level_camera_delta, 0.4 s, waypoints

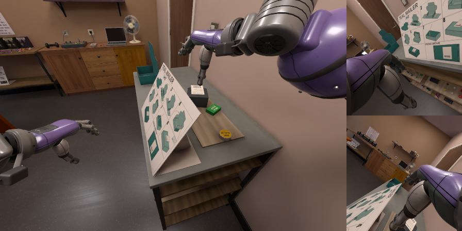R 54 135 393, -24 87 43, -42 -50 76, 96, tips 15 -12 123, 21 105 124, 4 106 126, -12 107 122. L -274 328 246, 7 97 25, -27 26 -93, 79, tips 15 0 124, 21 -94 125, 4 -94 125, -12 -95 122. Base. Head -14 40. Camera 1312, 0 64 77, 100 0 0

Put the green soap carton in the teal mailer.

R563573568479549511500t500500500i500500500m500499500r500499500 L500500500t500500500i500501500m500500500r500500500 B500500500
